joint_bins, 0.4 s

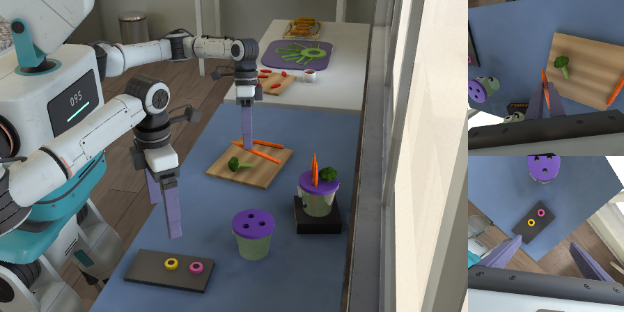R joints 106 45 -85 107 -75 102 -155, 423 -190 213, 2 0 -100, 63 -78 1, 116. L joints 74 62 -65 99 96 -87 -134, 484 272 117, 9 -31 -95, -16 93 -32, 12. Torso joints 312. Base. Camera 779 -937 841, -23 82 -52, 97 25 -3

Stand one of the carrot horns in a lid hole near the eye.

130 141 131 139 132 132 127 231 136 99 134 99 152 114 178 16 128 128 128 128
